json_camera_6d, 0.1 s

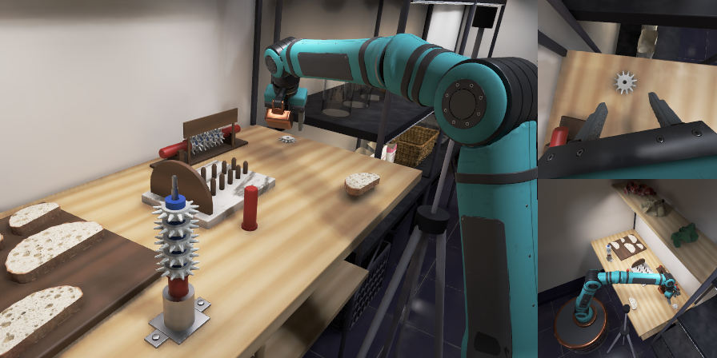R 51 -160 1210, 5 63 77, 97 16 -19, 72. Base. Camera 430, 6 -91 -42
{"arm": {"position": [0.051, -0.160, 1.210], "rotation": [0.247, -0.757, 0.605, 0.968, 0.161, -0.195], "gripper": 0.072}, "base": [0.000, 0.000, 0.000]}

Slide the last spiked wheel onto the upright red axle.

{"arm": {"position": [0.060, -0.167, 1.256], "rotation": [0.251, -0.769, 0.589, 0.966, 0.162, -0.201], "gripper": 0.072}, "base": [0.000, 0.000, 0.000]}
